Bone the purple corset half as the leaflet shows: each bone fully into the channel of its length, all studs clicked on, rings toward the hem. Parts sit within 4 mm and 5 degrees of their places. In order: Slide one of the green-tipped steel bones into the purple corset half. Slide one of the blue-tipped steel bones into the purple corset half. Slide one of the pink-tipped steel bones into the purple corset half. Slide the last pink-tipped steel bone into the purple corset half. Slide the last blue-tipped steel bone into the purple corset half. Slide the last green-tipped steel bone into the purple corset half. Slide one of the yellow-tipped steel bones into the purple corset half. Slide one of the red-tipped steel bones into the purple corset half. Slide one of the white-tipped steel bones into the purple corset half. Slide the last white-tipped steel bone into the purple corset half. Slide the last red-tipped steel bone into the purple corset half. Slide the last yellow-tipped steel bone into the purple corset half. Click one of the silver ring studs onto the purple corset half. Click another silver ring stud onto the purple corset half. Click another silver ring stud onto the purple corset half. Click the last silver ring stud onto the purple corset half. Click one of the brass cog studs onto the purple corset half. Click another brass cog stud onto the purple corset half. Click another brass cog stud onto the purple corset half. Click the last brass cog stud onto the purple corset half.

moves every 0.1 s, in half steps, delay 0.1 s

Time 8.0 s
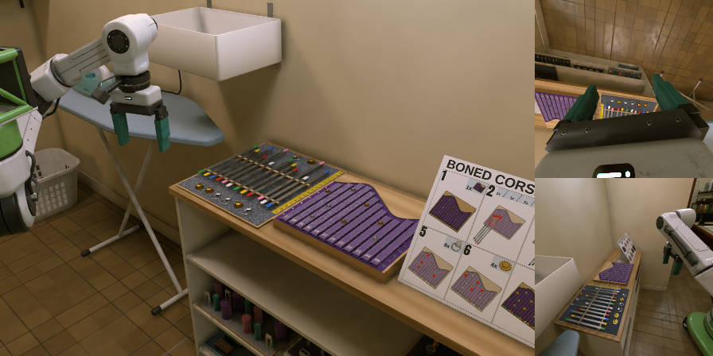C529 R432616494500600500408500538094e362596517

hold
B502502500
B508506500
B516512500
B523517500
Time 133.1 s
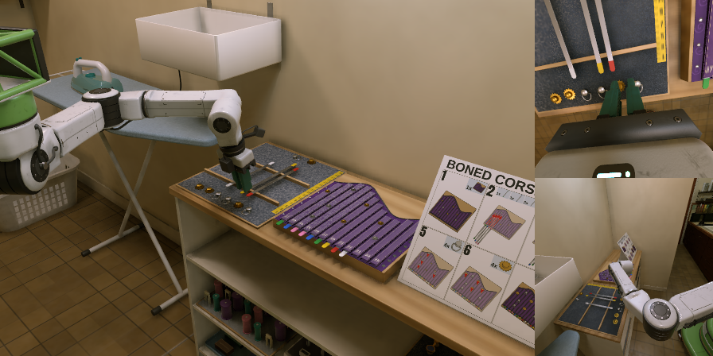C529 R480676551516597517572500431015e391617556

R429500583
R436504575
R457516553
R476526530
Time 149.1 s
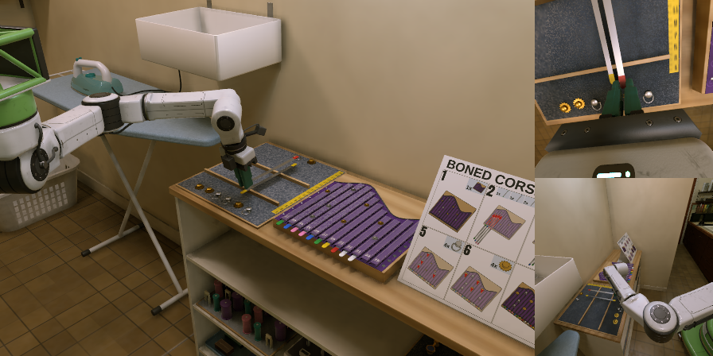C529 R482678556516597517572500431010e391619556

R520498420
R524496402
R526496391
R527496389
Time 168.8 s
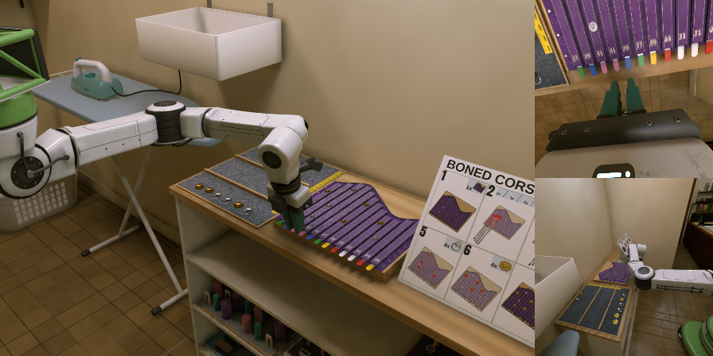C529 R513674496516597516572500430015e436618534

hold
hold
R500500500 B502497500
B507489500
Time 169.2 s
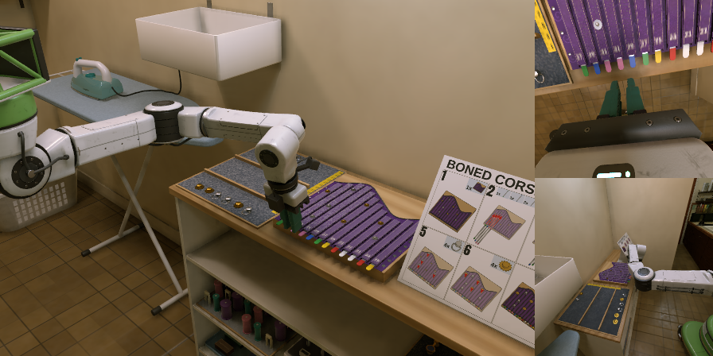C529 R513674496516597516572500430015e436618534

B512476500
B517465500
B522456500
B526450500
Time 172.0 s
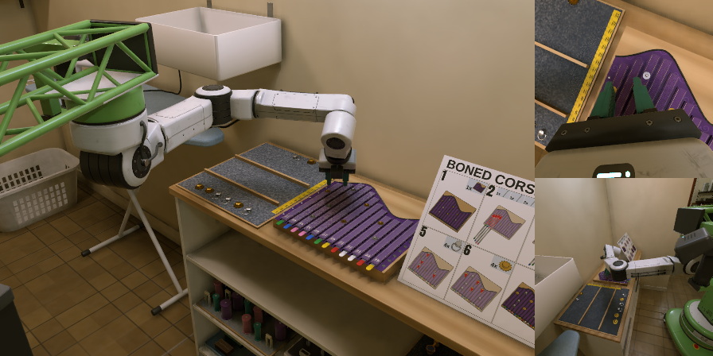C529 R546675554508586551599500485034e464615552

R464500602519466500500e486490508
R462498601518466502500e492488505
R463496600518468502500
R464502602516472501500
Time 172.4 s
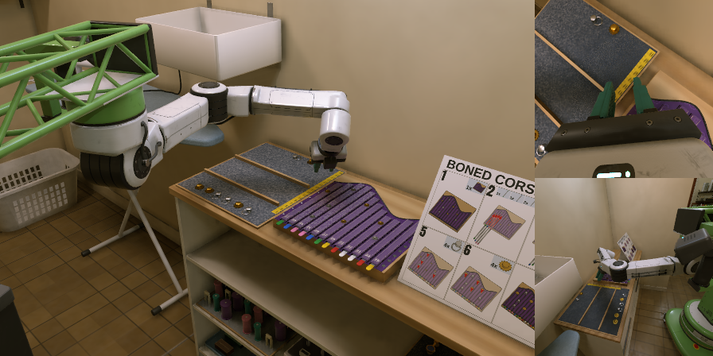C529 R537675579492577563599500513034e461614554

R462506604513478501500
R461512606508488503500
R464516605
R465518603500500500500
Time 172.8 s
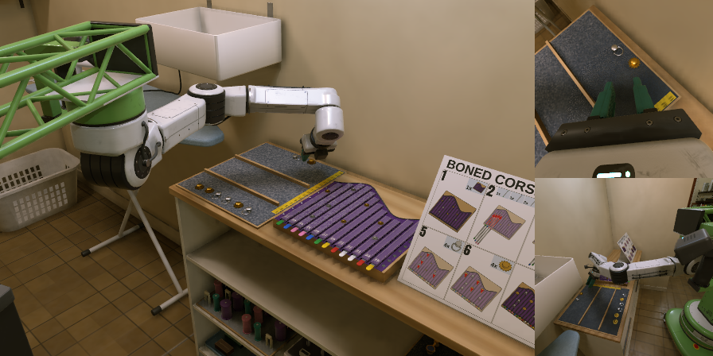C529 R530676598484573566597500524034e459615555

R468518598e480508506
R474514578e493504503
R485508554
R493504526
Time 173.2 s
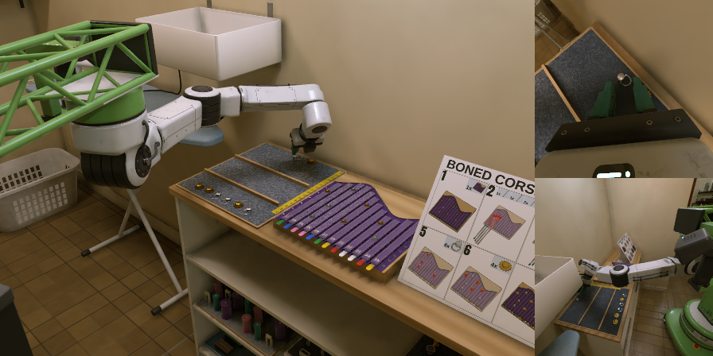C529 R524680618483573566597501524034e456617556

hold
R500500500
hold
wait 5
R504498498
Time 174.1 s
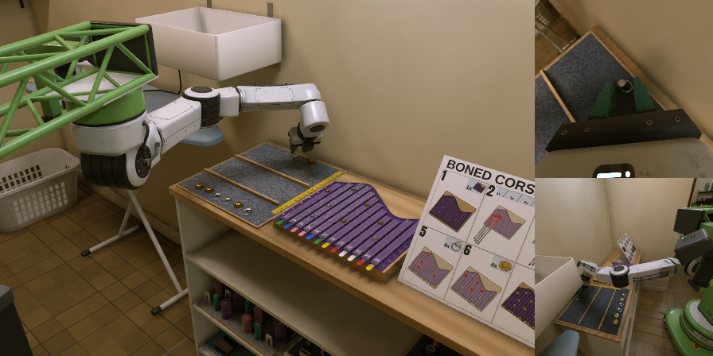C529 R523680619484573566597500523034e456618556

hold
hold
hold
R492506516500500500492
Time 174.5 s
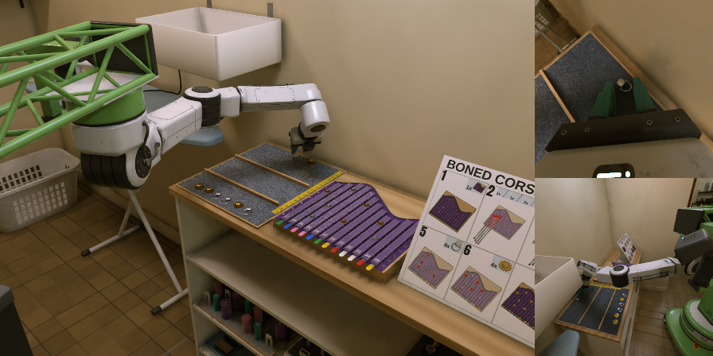C529 R524680619484573566597500523034e456618556

R482516531
R482526529
R489528517
R496522507
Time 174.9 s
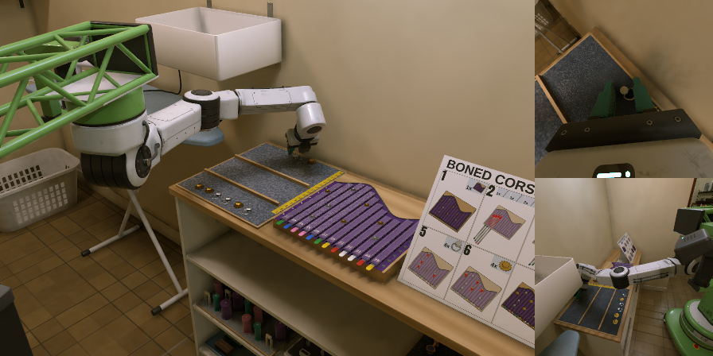C529 R521685624484573566597500523026e456621556

R499514502
R501506498
hold
hold
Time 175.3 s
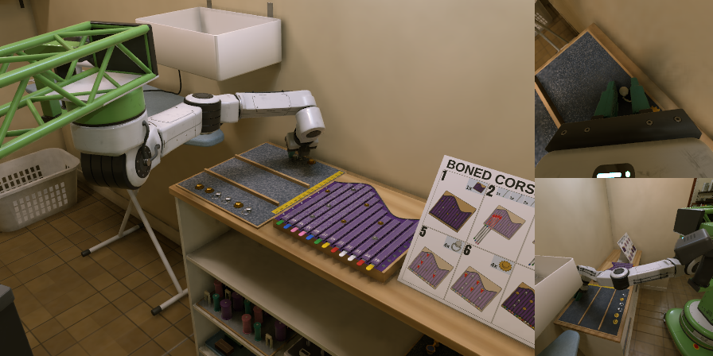C529 R521687624484573566597500523026e456622556

R500498500501500498474
hold
R500500500500500500500
R500500500
hold
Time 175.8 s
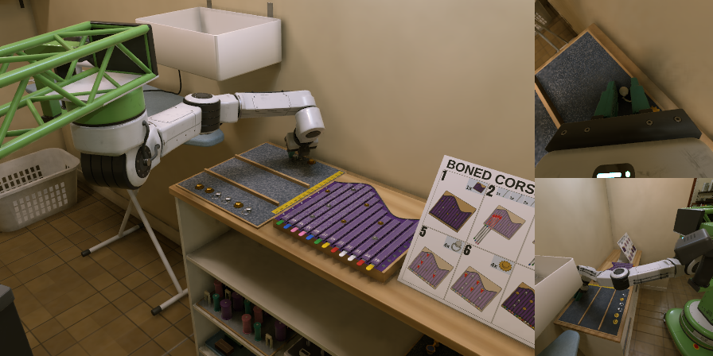C529 R521687624484573566597500523022e455622556

hold
hold
hold
R500478500
R501458491
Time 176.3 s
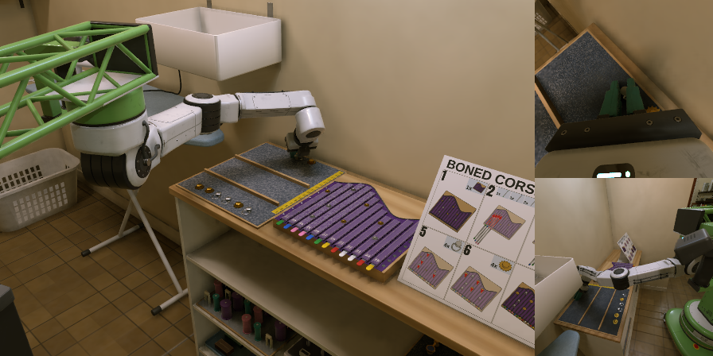C529 R521687624484573566597500523015e456622556

R509456456
R516472418
R523480396e502478501
R524484392
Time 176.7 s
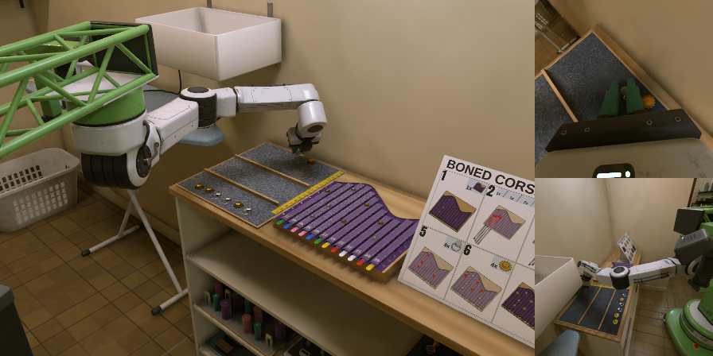C529 R523680616485573566597499523015e453618557

R525482390
R525484390
R525486393499508502500
R526488398500518500500
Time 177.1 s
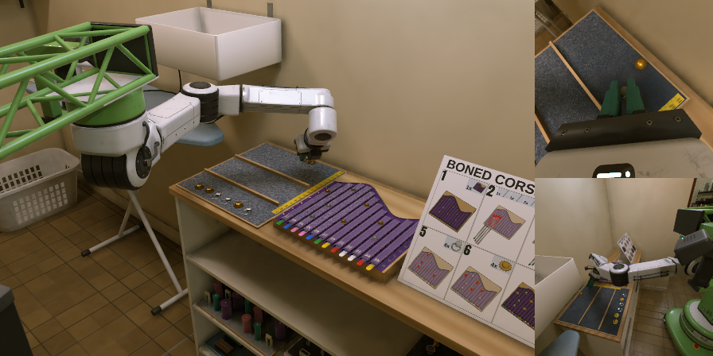C529 R528676593485573566597499523015e456614556

R525492412500528500500
R523496427500534500500
R519500436499536502500e492488505
R520500439499536502500e493488503
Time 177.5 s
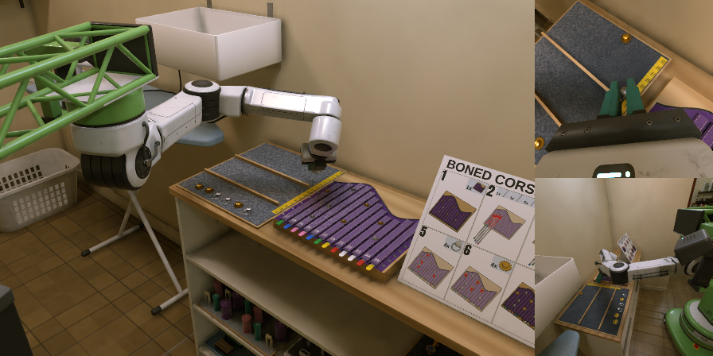C529 R533674573499573569600500501015e456612556

R520500439500538500500e491492504
R520500439498538499500e491490504
R520500439500538500500e495494504
R521496437500538500500e496494502
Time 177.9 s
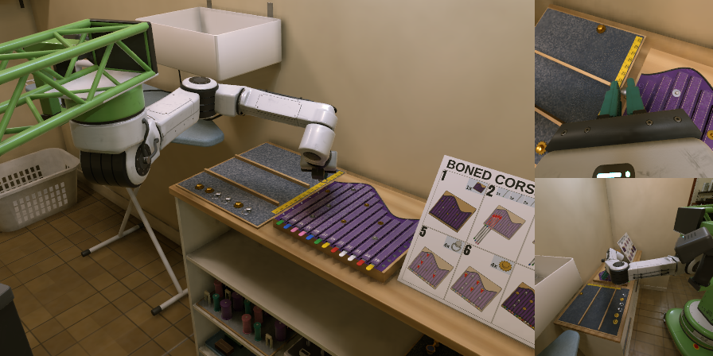C529 R537675562515573567597500478015e455611557

R519498436500538500500e499494502
R518498438500538500500
R519500436498538499500
R519500436498538499500
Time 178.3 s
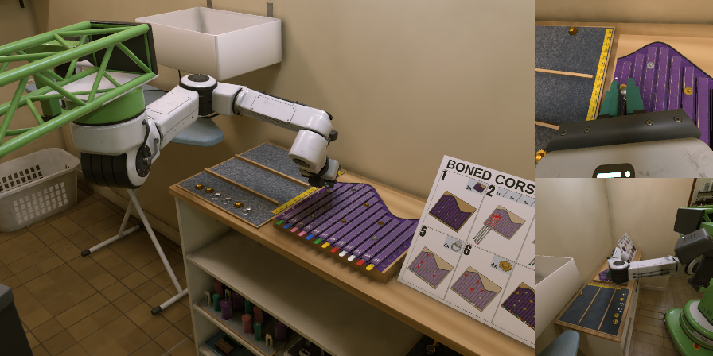C529 R541674549533573560588500452015e454610557

R519500436500538500500
R517498435500538500500
R518498434500538500500
R518498434500538500500
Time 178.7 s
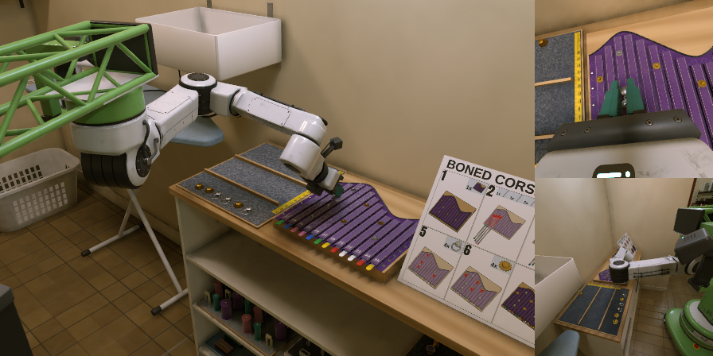C529 R545674535548573549571500430015e454609557

R517498435500538500500
R517498435500538500500
R516500434499538502500
R516500434499538502500
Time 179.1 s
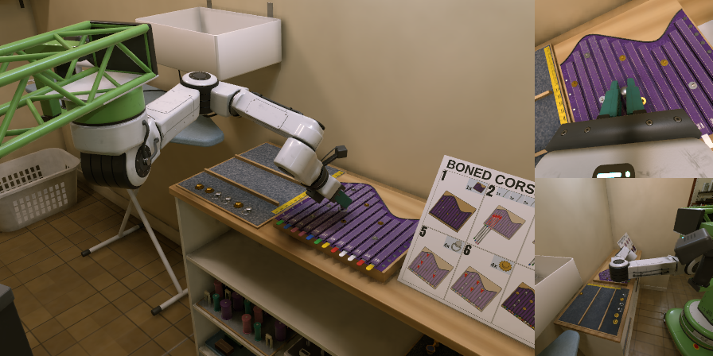C529 R549674519561573532546501411015e456608556

R516498434498538499500
R514498433498538499500
R514498433500538500500
R513498435500536500500
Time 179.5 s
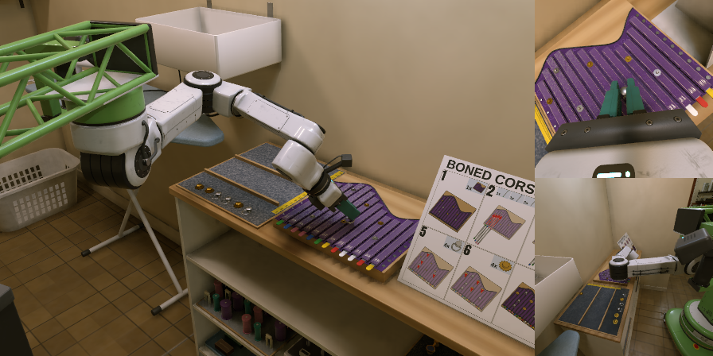C529 R552674507566573516524500403015e458607555

R513498442498532499500
R508500453498526499500
R504500474500516500500
hold
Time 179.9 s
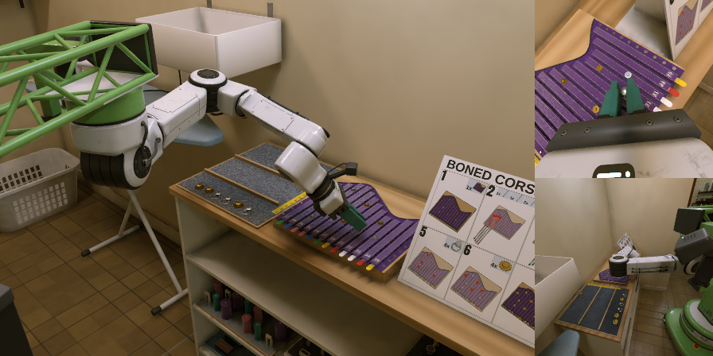C529 R554674495568573499499500400015e461606554

R501498498
hold
hold
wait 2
R514504500
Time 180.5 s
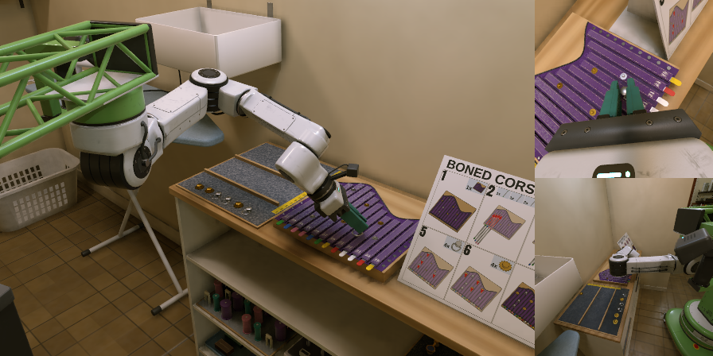C529 R555674494568573499498500400015e462606554

R531508500
R540510500
R542510501
R533512500
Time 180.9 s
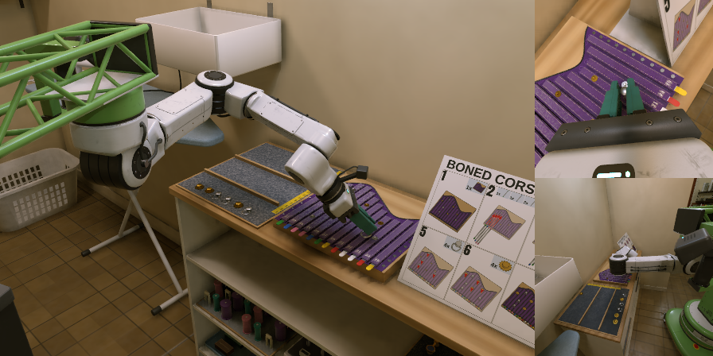C529 R562676494568573499498500400015e467607551

R519512500
R507514500e511504498
R503514499
R500508500
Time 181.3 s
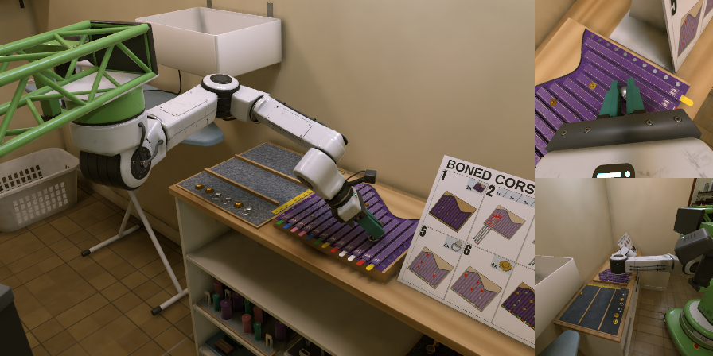C529 R565678494568573499498500400015e469608550

hold
hold
R500510500
R503512499
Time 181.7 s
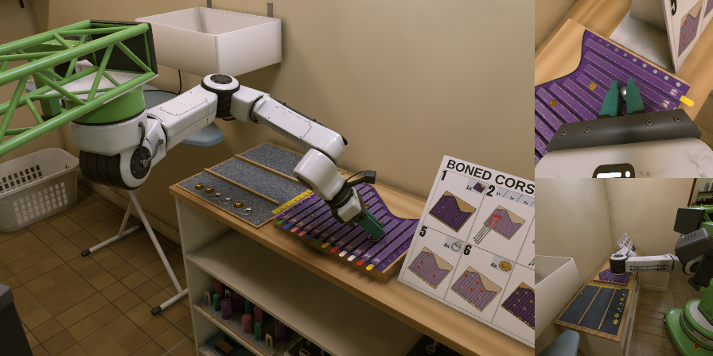C529 R565678494569573499498500400015e469608550

R503516499
R503518499
hold
R500516500
